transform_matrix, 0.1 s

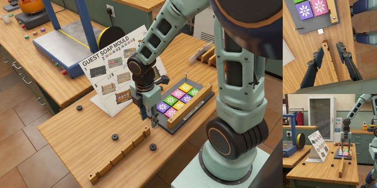R 337 14 129, 0 -1 -100, -100 0 0, 46. Base. Camera -51 342 774, 56 -44 -70, -69 -72 -10
matrix: 0.005 -1.000 0.003 0.337 -1.000 -0.005 -0.010 0.014 0.010 -0.003 -1.000 0.129; gripper: 0.046
base: 0.000 0.000 0.000

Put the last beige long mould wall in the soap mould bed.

matrix: 0.004 -1.000 0.004 0.346 -1.000 -0.004 0.001 0.073 -0.001 -0.004 -1.000 0.126
